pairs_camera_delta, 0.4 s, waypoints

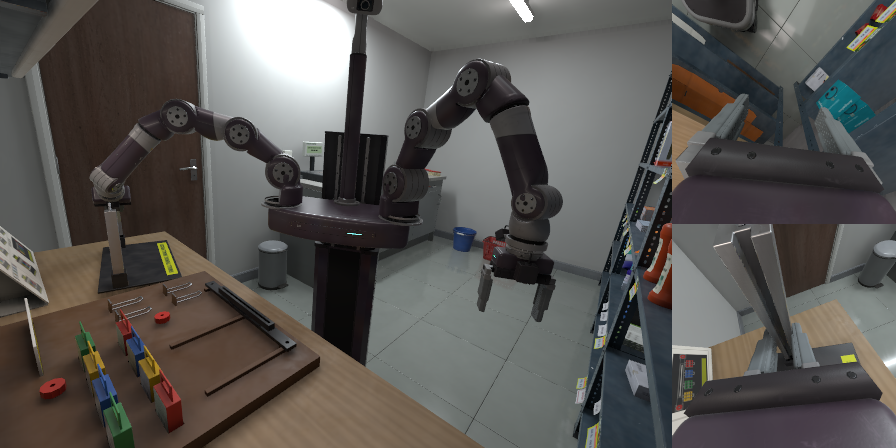R -758 -57 1033, -50 32 80, 82 -10 56, 24. L 357 174 622, -7 96 28, 97 13 -21, 94. Base. Camera 438, 7 -96 -28

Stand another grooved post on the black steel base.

R: position x=+0 y=+10 z=+2 rotation rx=-0.3 ry=-0.1 rz=+0.1 grip=-24 | L: position x=+0 y=+0 z=+0 rotation rx=+0.0 ry=+0.0 rz=+0.1 | base forward=+0 left=+0 turn_left=+0.0
